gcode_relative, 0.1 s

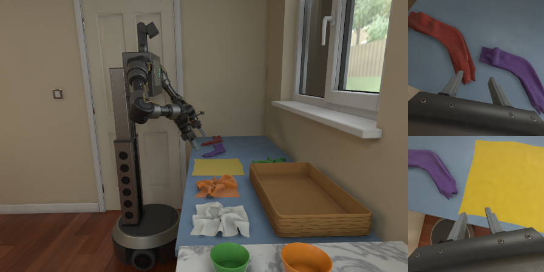R 387 -300 898, 40 16 -90, 39 -92 1, 42. L 436 86 898, 51 10 -85, 19 -98 0, 58. Base. Camera 431 -1753 1299, 1 98 -22, 100 -1 -2

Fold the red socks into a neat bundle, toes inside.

T2 G91 G1 X-0.3 Y0.0 Z-1.1 A0.4 B0.5 C-1.8 S49.9
